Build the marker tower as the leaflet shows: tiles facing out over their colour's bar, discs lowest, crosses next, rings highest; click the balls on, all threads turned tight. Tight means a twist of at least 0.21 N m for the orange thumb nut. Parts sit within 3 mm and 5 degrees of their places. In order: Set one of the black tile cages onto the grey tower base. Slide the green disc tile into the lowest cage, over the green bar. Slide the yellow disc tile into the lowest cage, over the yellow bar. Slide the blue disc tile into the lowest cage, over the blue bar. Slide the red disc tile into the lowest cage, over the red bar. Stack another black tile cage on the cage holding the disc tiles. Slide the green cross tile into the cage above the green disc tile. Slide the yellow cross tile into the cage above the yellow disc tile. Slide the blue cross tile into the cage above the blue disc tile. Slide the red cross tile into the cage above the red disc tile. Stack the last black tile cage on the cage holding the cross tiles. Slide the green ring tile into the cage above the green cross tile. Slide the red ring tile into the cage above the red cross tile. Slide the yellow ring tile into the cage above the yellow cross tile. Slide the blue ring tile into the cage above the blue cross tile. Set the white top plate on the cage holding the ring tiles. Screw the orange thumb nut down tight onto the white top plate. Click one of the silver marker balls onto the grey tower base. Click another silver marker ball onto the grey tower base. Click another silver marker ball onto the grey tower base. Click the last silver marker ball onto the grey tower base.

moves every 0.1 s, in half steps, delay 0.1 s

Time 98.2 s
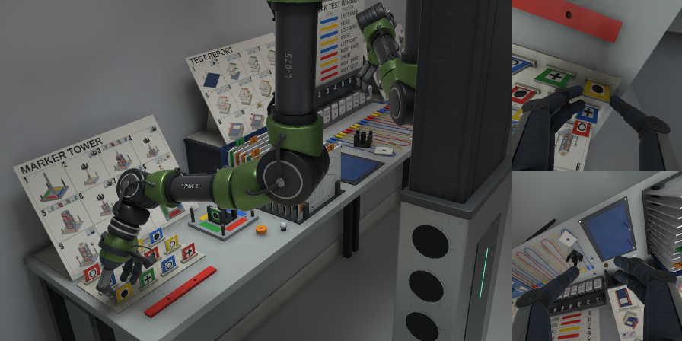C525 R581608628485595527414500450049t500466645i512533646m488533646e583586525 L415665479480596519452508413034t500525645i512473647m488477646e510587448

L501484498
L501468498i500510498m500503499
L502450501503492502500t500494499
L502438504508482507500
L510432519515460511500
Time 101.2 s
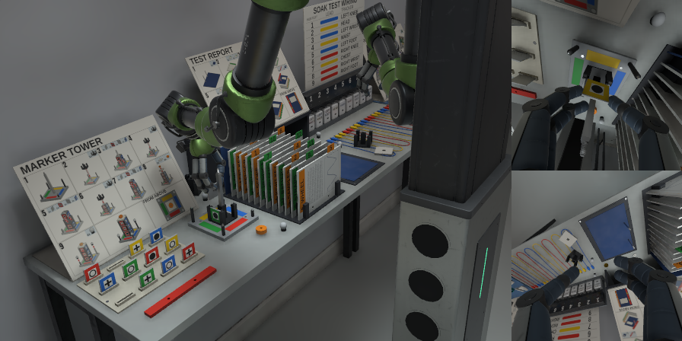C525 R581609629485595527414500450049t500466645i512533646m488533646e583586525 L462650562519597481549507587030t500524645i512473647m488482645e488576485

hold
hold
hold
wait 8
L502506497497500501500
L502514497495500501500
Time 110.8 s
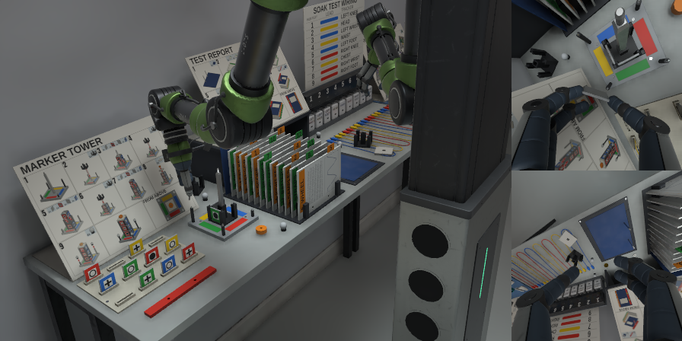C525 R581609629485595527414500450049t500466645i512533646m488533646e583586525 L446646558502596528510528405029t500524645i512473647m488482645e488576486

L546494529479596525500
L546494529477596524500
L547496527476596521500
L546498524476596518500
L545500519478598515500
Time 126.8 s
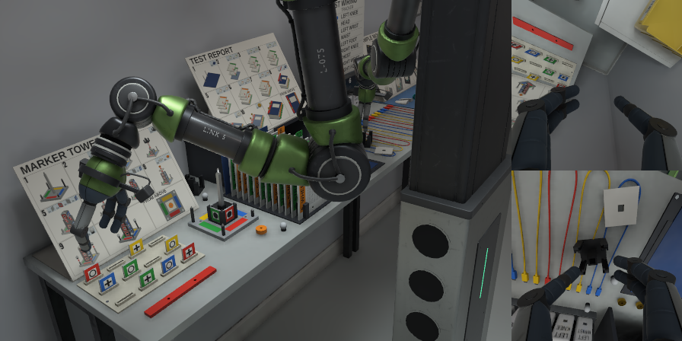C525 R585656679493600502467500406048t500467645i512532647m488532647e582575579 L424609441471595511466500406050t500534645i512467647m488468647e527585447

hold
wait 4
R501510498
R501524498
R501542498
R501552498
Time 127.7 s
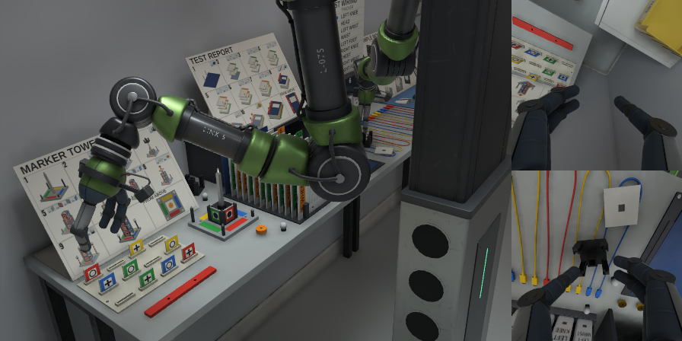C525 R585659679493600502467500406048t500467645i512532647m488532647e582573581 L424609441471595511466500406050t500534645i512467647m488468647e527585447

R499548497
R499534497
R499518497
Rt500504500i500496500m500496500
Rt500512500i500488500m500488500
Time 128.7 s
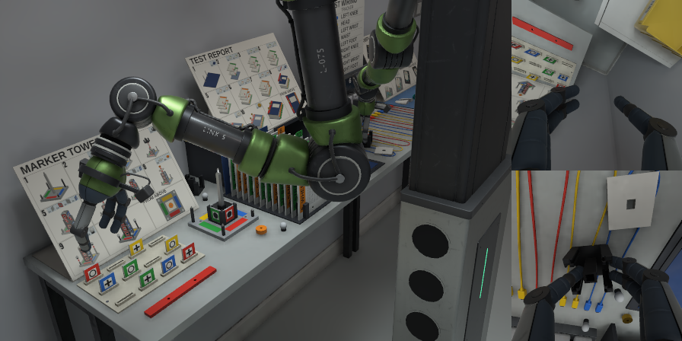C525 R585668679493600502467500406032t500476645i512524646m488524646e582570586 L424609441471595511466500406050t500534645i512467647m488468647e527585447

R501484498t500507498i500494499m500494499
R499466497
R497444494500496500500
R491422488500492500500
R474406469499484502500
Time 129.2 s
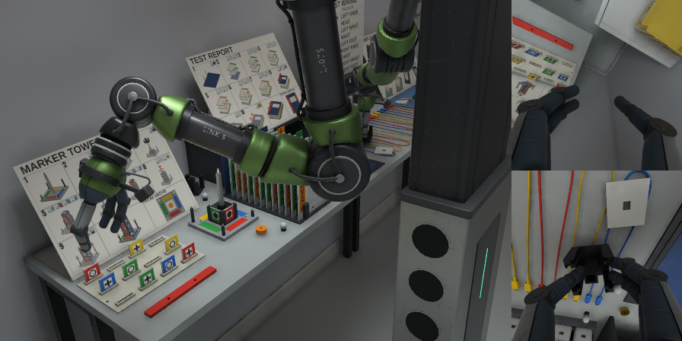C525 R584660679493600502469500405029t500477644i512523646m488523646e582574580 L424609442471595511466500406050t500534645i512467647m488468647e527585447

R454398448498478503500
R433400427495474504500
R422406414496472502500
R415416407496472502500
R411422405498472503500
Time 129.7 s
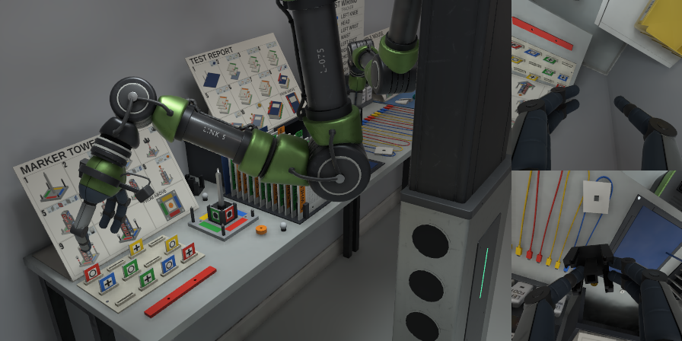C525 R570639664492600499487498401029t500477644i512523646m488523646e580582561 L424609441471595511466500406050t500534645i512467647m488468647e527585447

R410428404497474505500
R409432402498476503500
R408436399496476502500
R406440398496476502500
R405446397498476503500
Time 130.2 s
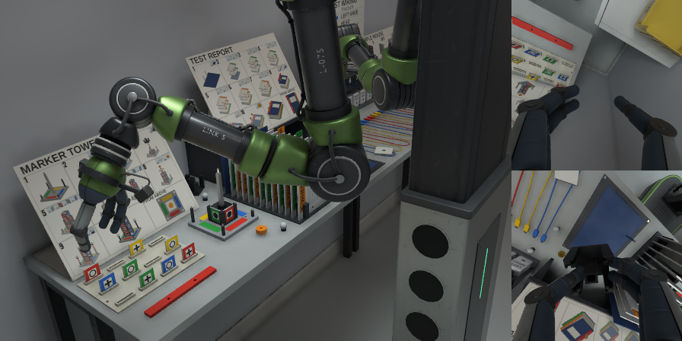C525 R550624643490599497506497400029t500477644i512523646m488523646e578586546 L424609441471595511466500406050t500534645i512467647m488468647e527585447

R403450396498476503500
R401456395498474503500
R401460395498474503500
R399468394499474502500
R398476393499476502500
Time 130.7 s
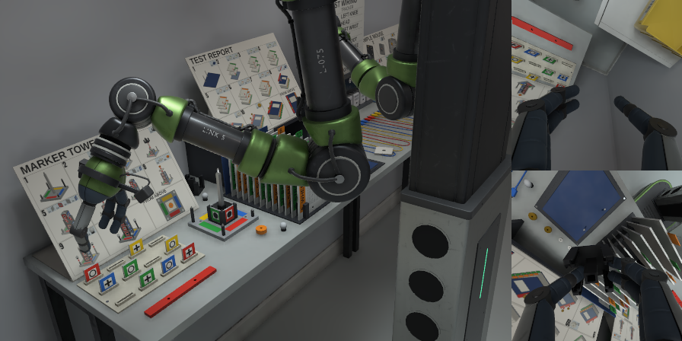C525 R528614620490599495525498403029t500477644i512523646m488523646e580587536 L424609441471595511466500406050t500534645i512467647m488468647e527585447

R397482390499476502500
R397488390501476503500
R397494390501474503500
R397498390502474501500
R397502390500474500500
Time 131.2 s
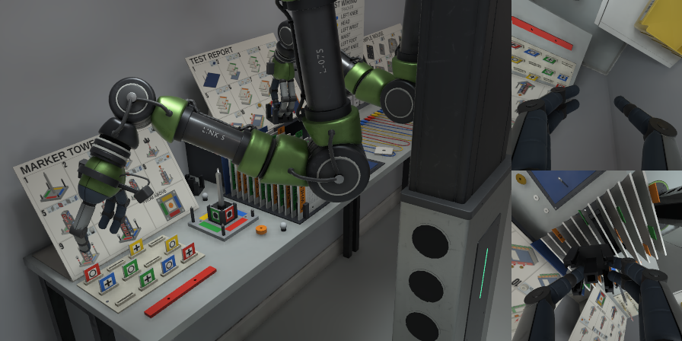C525 R505612596491599494543499410029t500477644i512523646m488523646e581587533 L424609441471595511466500406050t500534645i512467647m488468647e527585447

R397506390500474500500
R397510390500474500500
R397514390502472501500
R396522392502470501500
R399528394502470501500
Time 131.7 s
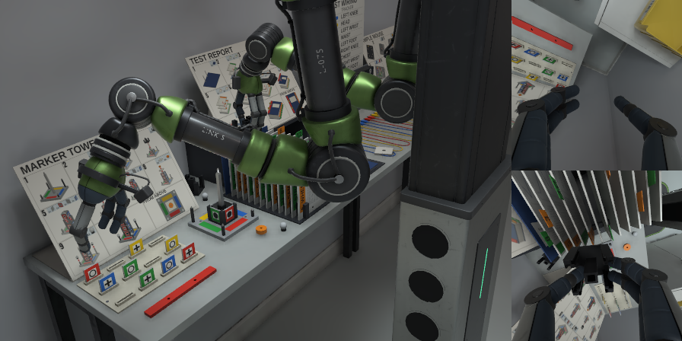C525 R482614572493600494561500421029t500477644i512523646m488523646e574586535 L424609441471595511466500406050t500534645i512467647m488468647e527585447

R410538404503470499500
R425546418501472498500
R448546445501478498500
R471538470500484500500
R491524488
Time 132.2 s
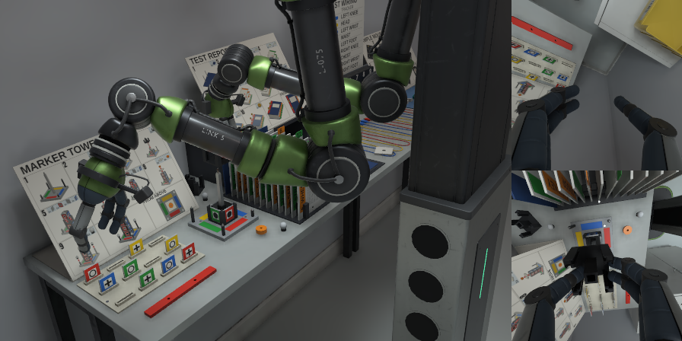C525 R467623557496600495575499434029t500477644i512523646m488523646e566585535 L424609441471595511466500406050t500534645i512467647m488468647e527585447

hold
hold
hold
R500500500
hold
hold
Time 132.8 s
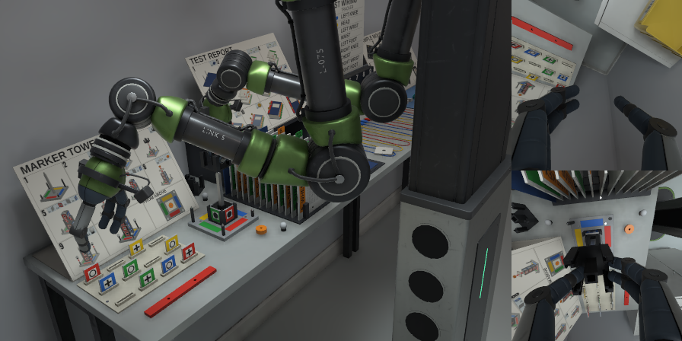C525 R467625556496600495576500435029t500477644i512523646m488523646e566585535 L424609441471595511466500406050t500534645i512467647m488468647e527585447

hold
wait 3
R504506500498498499500
R505514503497498498500
R505520503
R503520502
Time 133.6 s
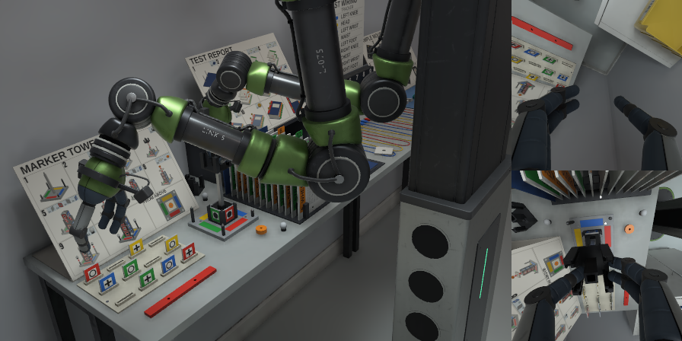C525 R467626556497600493576498435029t500477644i512523646m488523646e566585535 L424609441471595511466500406050t500534645i512467647m488468647e527585447

R503520499
R503520499
R503522499
R503524499
R502526501
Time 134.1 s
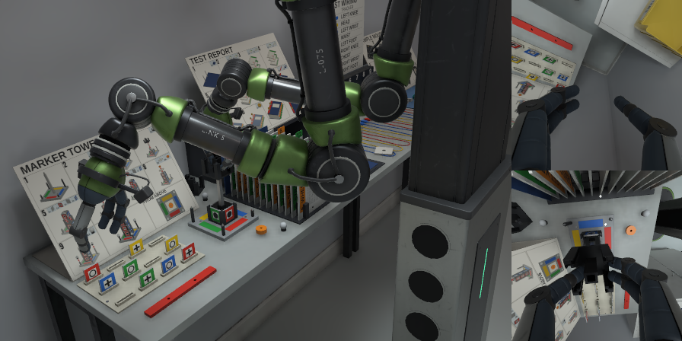C525 R467631557497600493576498435029t500477644i512523646m488523646e567586535 L424609441471595511466500406050t500534645i512467647m488468647e527585447

R503522499
R503514499
R503506499
hold
hold
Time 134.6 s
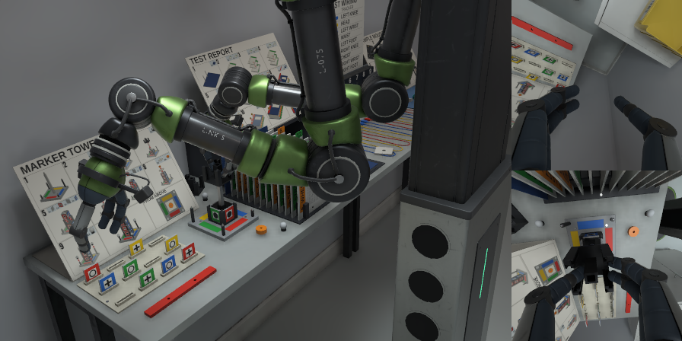C525 R467635557497600493576498435029t500477644i512523646m488523646e567586535 L424609441471595511466500406050t500534645i512467647m488468647e527585447

R503508499497500501500
R503520499
R503530499
R503538499499500502500
R503546499
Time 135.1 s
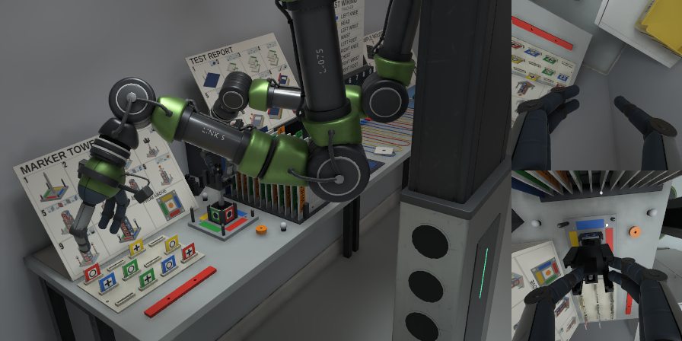C525 R467640557496600492576497435029t500477644i512523646m488523646e568586535 L424609441471595511466500406050t500534645i512467647m488468647e527585447

R503552499499500502500
R501554498
R500554500
R500546500
R503534499
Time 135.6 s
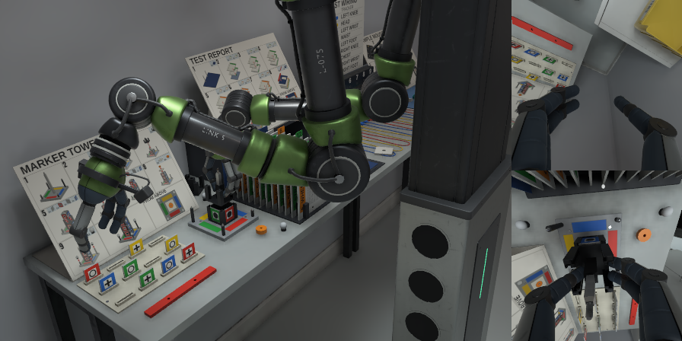C525 R467652557496600491576497435029t500477644i512523646m488523646e567586535 L424609441471595511466500406050t500534645i512467647m488468647e527585447

R503518499
R503508499
hold
hold
hold
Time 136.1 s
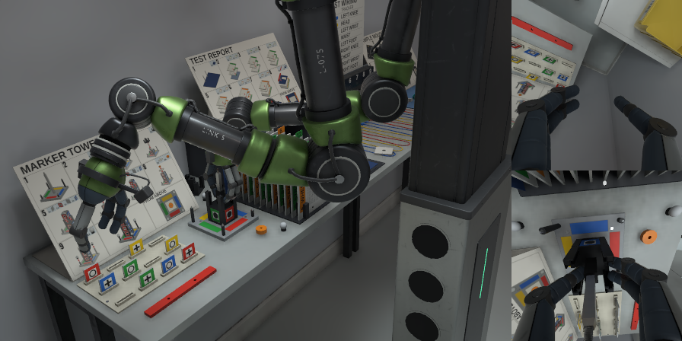C525 R467654557496600491576498435029t500477644i512523646m488523646e567586535 L424609441471595511466500406050t500534645i512467647m488468647e527585447

hold
Rt500502499i500498499m500498499
Rt500495501i500504500m500504500
Rt500490501i500508500m500508500
Rt500490501i500509500m500508500
Rm500507500
Rt500497500i500503500m500503500
hold
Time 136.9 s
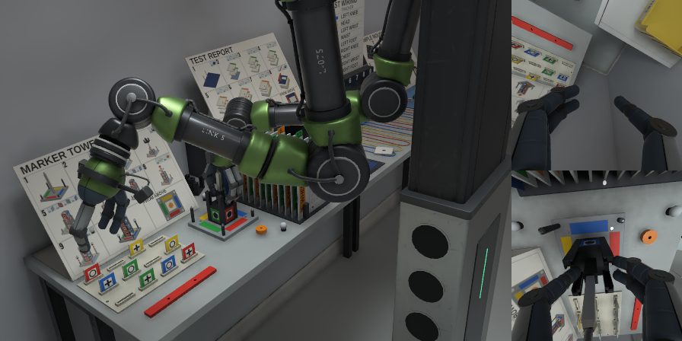C525 R467654557496600491576497435048t500467645i512532646m488532646e567586535 L424609441471595511466500406050t500534645i512467647m488468647e527585447

R503496499 L503500502t500496500i500504500m500503500
R503484499 L503506511t500497499i500503499m500503499
R503468499i500501500m500501500 L503516527501504498500t500497500i500503500m500503500
R504442500500508500500 L502536552502506497500t500498500i500502500m500503500
R509422505499516502500 L502556577503508495500t500495499i500504499m500505499
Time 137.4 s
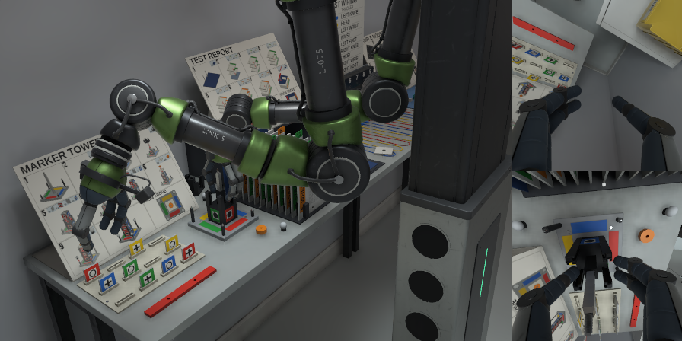C525 R467649557496600491576498435049t500466645i512533646m488533646e568586535 L424612446472595511464501407043t500531645i512470647m488471647e528585446

R530402517498530503500 L503576599503508495500t500498500i500502500m500502500
R556392532498542503500 L505588609505508496500t500501500i500500501m500499500
R583396548498552503500 L504596613505508496500t500502501i500499501
R600406559498554503500 L505600611504510498500i500499500
R612422566497554505500 L504602610502510497500
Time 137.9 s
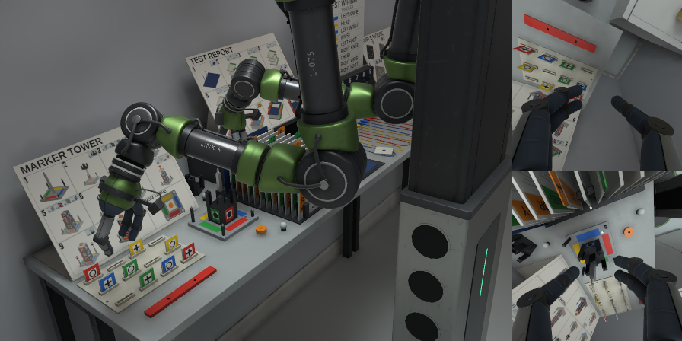C525 R479627564490599492552499415050t500466645i512533646m488533646e577587534 L424632469476596515458504409042t500530645i512471647m488471647e524586442

R619434570497554505500 L503604608503510495500
R624448573498552503500 L502602598505508496500
R626456577500552504500 L502598582505506496500
R628464578500552504500 L503578555504506498500
R630470579501552505500 L501554531
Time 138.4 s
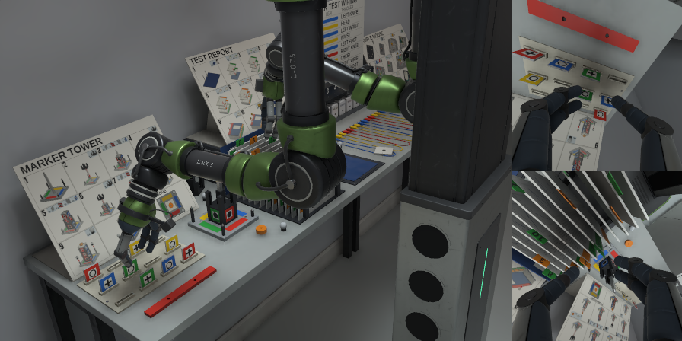C525 R505615581482598496515499401050t500466645i512533646m488533646e591586528 L425654489480597517453506412042t500530646i512471647m488471647e514587446

R631476577502550504500 L503528511
R633478578502550504500
R632480580502550504500
R629482581502552504500
R629484581502552504500 L500500500
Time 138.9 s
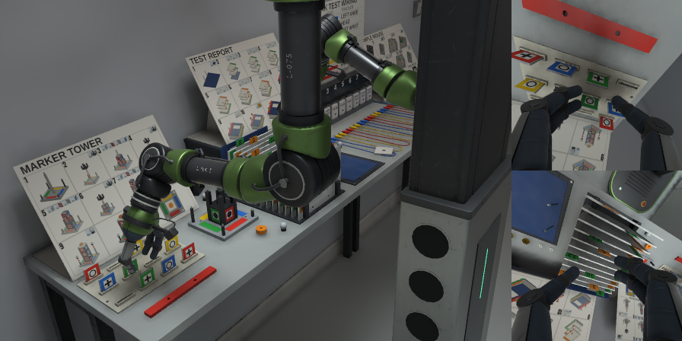C525 R534610598478597504476499403050t500466645i512533646m488533646e595585517 L425657491481596518453507412042t500530646i512471647m488471647e513587446

R629484581505552503500
R632486580505552503500
R632488580505554503500
R632490580505556503500
R628494578505558503500
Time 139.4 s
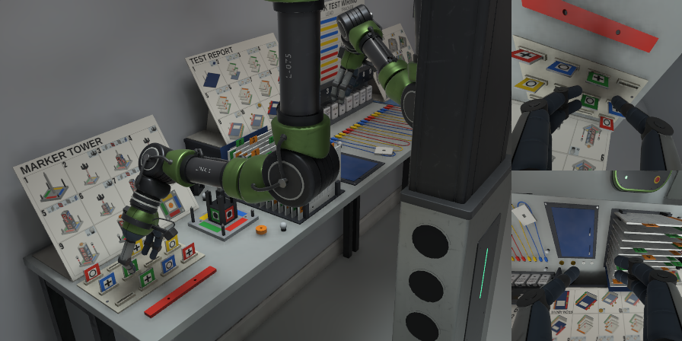C525 R562607616477596516440499420050t500466645i512533646m488533646e586585517 L425658491481596518453507412042t500530646i512471647m488471647e513587446

R614500570506558501500
R597504560506554501500
R567510541504544500500
R542512524504532500500
R520508509503518499500
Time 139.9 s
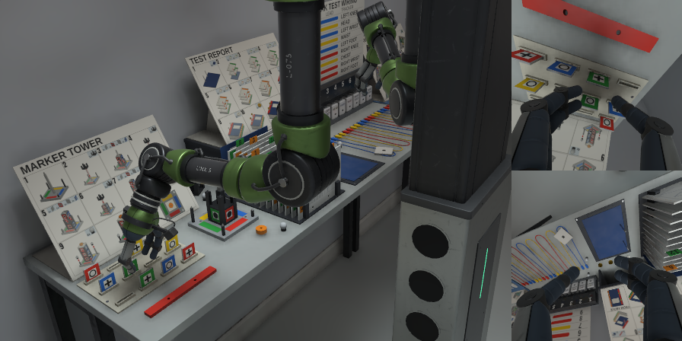C525 R581608629483595526415500447050t500466645i512533646m488533646e583586525 L425657491481596518453507412042t500530646i512471647m488471647e513587446

hold
hold
R501500498
hold
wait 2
L503498499
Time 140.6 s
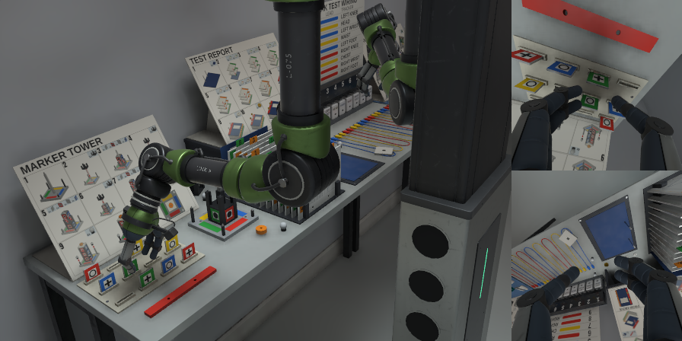C525 R582609629484595527414500450050t500466645i512533646m488533646e582586525 L425657491481596518453507412042t500530646i512471647m488471647e513587446

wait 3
L503506499
L503516499502502501500
L503528499
L502536497
L502532497
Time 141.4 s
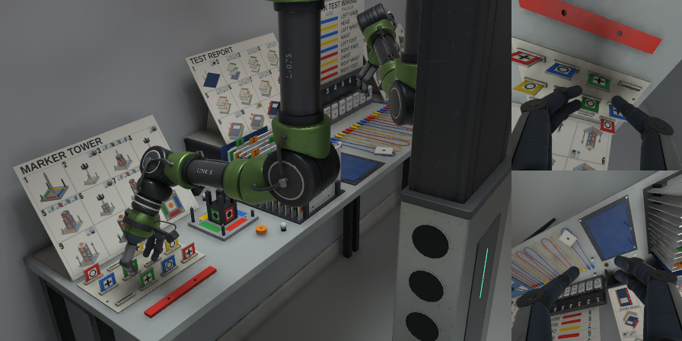C525 R582609629484595527414500450050t500466645i512533646m488533646e583586525 L425661491481596519452507413042t500530646i512471647m488471647e513587447

L501522498
L501512498
Lt500496500i500504500m500504500
Lt500495500i500505500m500505500
Lt500495500m500505500
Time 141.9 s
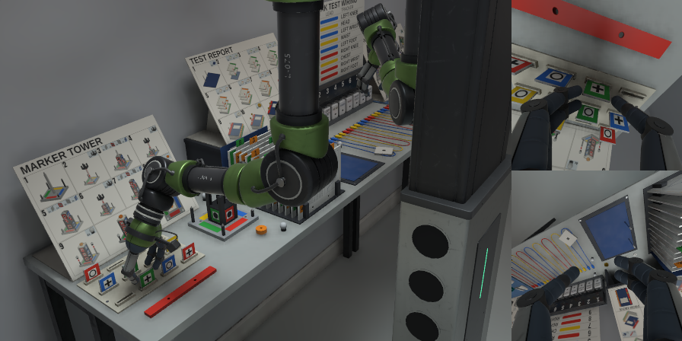C525 R582609629484595527414500450050t500466645i512533646m488533646e582586525 L425665491481596519452508413039t500528646i512473647m488472647e512587447

Lt500499500i500501500m500501500
Lt500497499i500503499m500501499
Lt500493498i500506499m500503499
L501496498t500491497i500507498m500505498
L501486498m500504499
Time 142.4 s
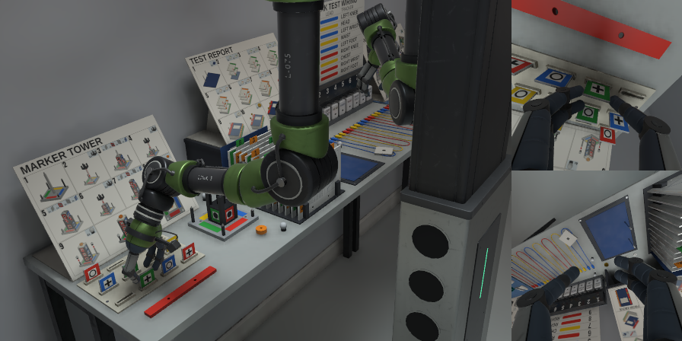C525 R582609629484595527414500450050t500466645i512533646m488533646e583586525 L425665491481596519452508413033t500525645i512473647m488477646e512587447

L501472498i500510497m500504499
L501454498500504500500t500494499
L500440500500510500500
L506432513500526500500m500501500
L516430532500542500500
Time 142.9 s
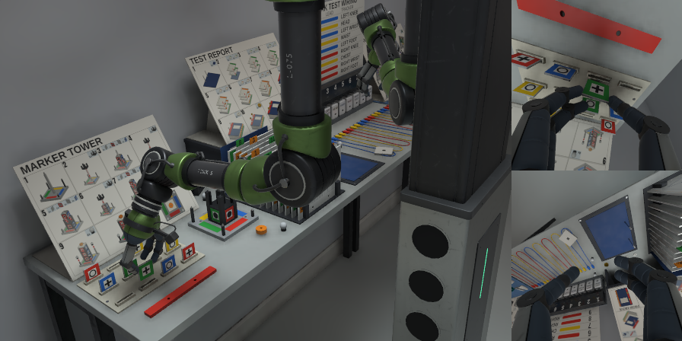C525 R582609629484595527414500450050t500466645i512533646m488533646e583586525 L425656491481596520448507415030t500524645i512473647m488481645e514587445

L534436561500560500500
L550444586500568500500
L561452606500572500500
L568458615500572500500
L570466619501572498500
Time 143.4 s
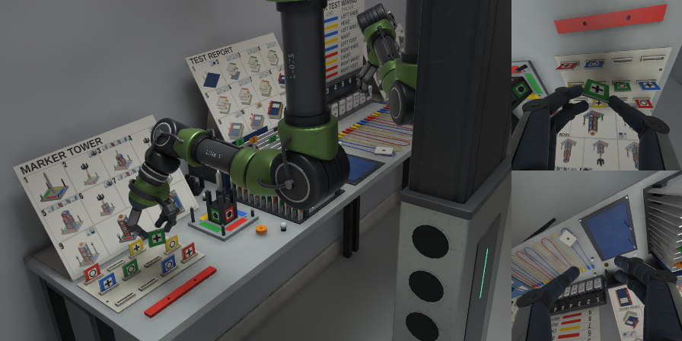C525 R582609629484595527414500450050t500466645i512533646m488533646e583586525 L434644508492596525416507447030t500524645i512473646m488482645e515587443

L569470620501572498500
L569474620501572498500
L571478621501572498500
L571482621501574498500
L568488615501574498500
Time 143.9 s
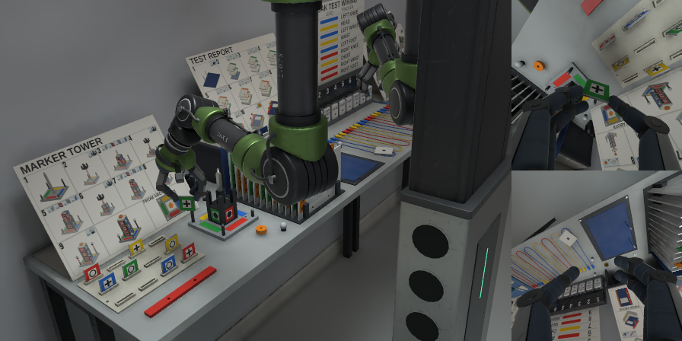C525 R582609629485595527414500450050t500466645i512533646m488533646e582586525 L450638535507597524400507499030t500524645i512473646m488482645e510587450

L558496600503568499500
L547502580503558499500
L530508552503544499500
L518510529503530499500
L506508510501518498500
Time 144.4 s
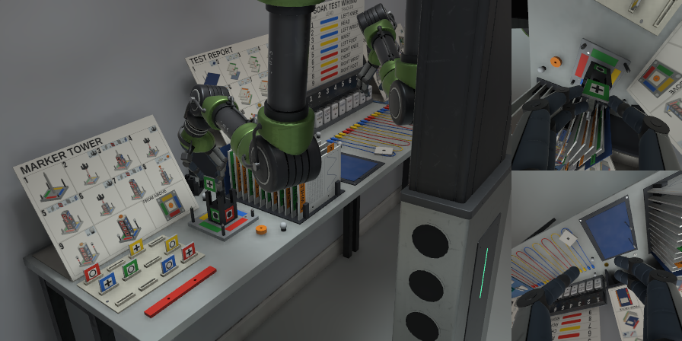C525 R582609629484595527414500450050t500466645i512533646m488533646e582586525 L461638554517597519410507543030t500524645i512473646m488482645e506586458

hold
L501500498
hold
hold
hold
hold
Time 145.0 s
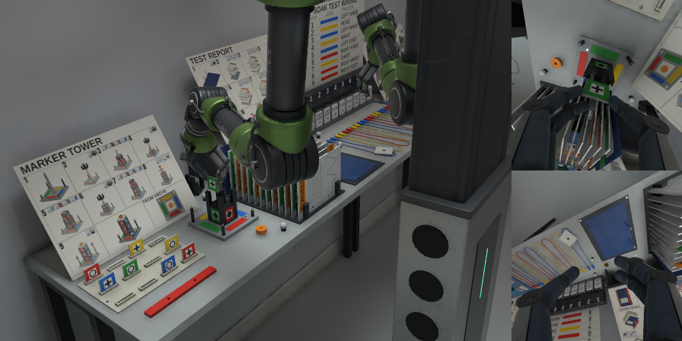C525 R582609629484595527414500450050t500466645i512533646m488533646e582586525 L462639555519597518413508548030t500524645i512473646m488482645e505586459

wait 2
L499506497501498498500
L498514496499496497500
L498524496
L499528497
L501532498
L501532498
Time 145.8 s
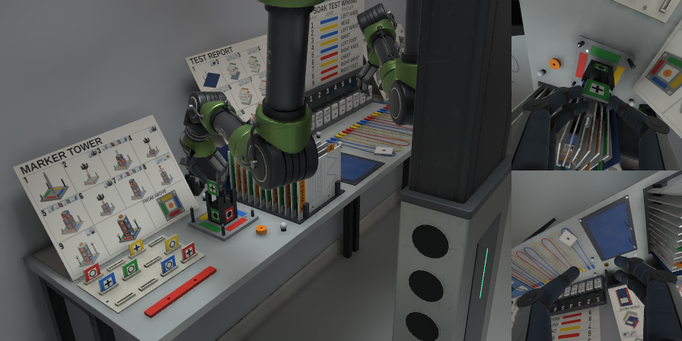C525 R582609629484595527414500450050t500466645i512533646m488533646e582586525 L461643554520596518412509547030t500524645i512473646m488481645e505586459

L501522498
hold
L501502498
hold
hold
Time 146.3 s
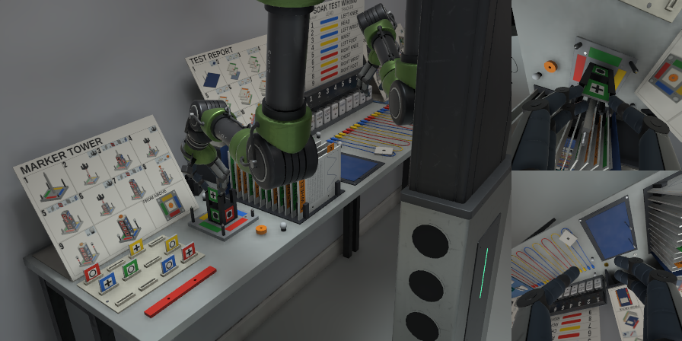C525 R582609629484595527414500450050t500466645i512533646m488533646e582586525 L461647555520596518412509547030t500524645i512473646m488481645e505586459

Lt500497499i500506499
Lt500499500i500501500
Lt500502500i500498500m500498500
Lt500503500i500497500m500497500
Lt500504500i500497500m500496500
hold
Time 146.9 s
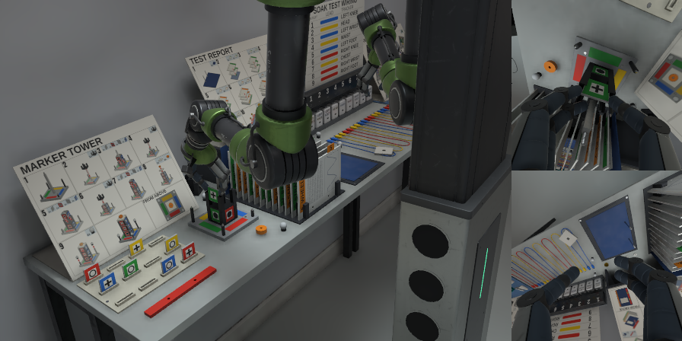C525 R582609629484595527414500450050t500466645i512533646m488533646e582586525 L461647555520596518412509547034t500526645i512470647m488480645e505586459

Lt500502500i500501500m500494501
Lt500502500m500494501
L499490497
L499478497m500497501
L498464492500494500500m500498501
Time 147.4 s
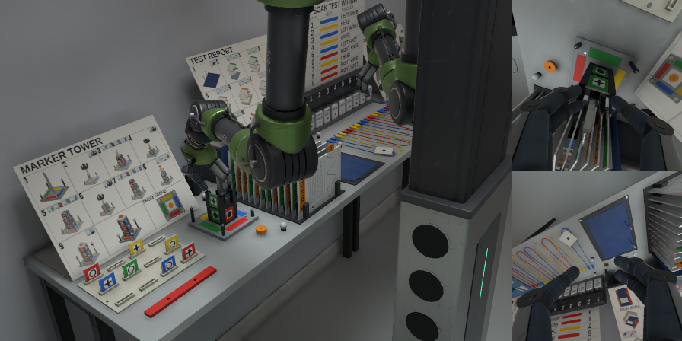C525 R582609629484595527414500450050t500466645i512533646m488533646e582586525 L461646555520596518412509547041t500530645i512470647m488473646e505586459

L495454485502486501500
L478456469502472504500
L450466451502456504500
L420484434501440505500
L397504423500432507500
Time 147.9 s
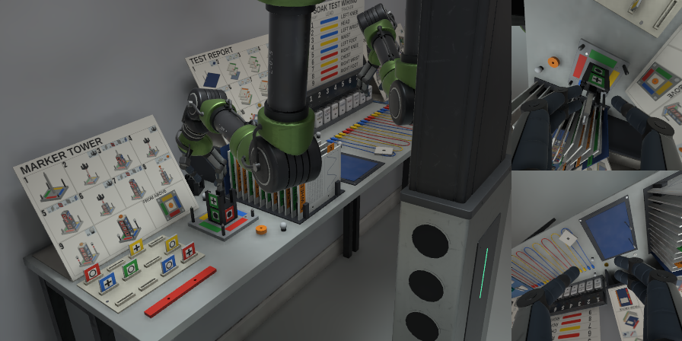C525 R582609629484595527414500450050t500466645i512533646m488533646e582586525 L456638549514596523404507529042t500530645i512471647m488471647e507586455

L385520418499430509500
L381534418499430509500
L383546419499430509500
L385556423497430510500
L397562430497434510500
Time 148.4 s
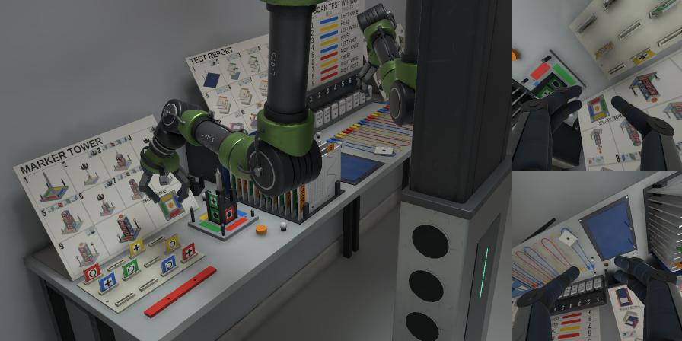C525 R582609629484595527414500450050t500466645i512533646m488533646e583586525 L430644532496596526403502476042t500530645i512471647m488471647e504586456

L415564442495442509500
L441558459496454507500
L464548475497466505500
L482532487498480503500
L494516494499490502500
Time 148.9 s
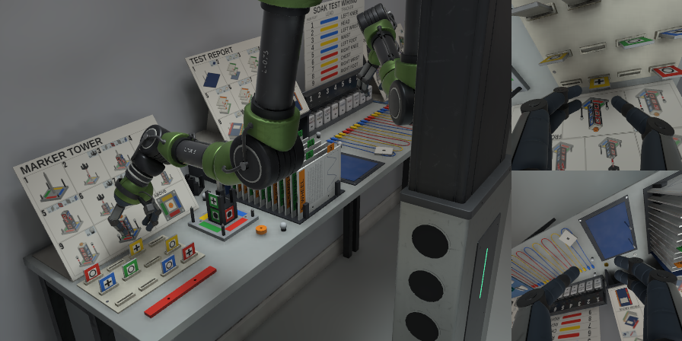C525 R581609629484595527414500450050t500466645i512533646m488533646e582586525 L414657522482597519419497442042t500530645i512471647m488471647e498585461

hold
hold
hold
hold
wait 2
L503506499501500503500
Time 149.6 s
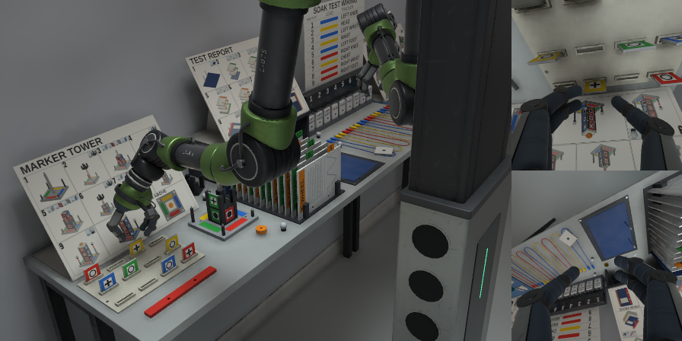C525 R582609629484595527414500450050t500466645i512533646m488533646e582586525 L414658521482597519420496440042t500530645i512471647m488471647e497585462

L503514499
L503528499
L501536498502500501500
L501534498
L501524498
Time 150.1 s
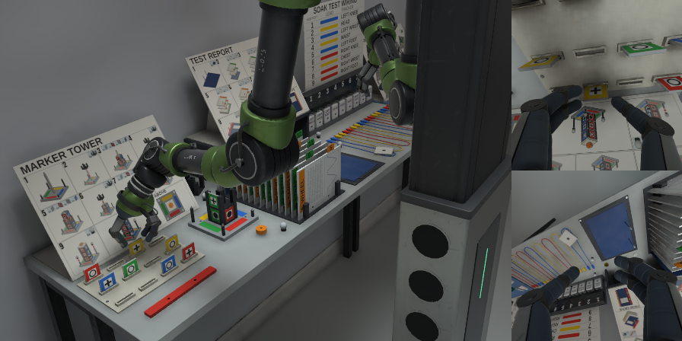C525 R582609629484595527414500450050t500466645i512533646m488533646e582586525 L414664521480596519420496440042t500530645i512471647m488471647e497585462

hold
Lt500497501i500505500m500504500
L501500498t500496501m500505500
Lt500496500i500505500m500505500
Lt500499500i500501500m500501500
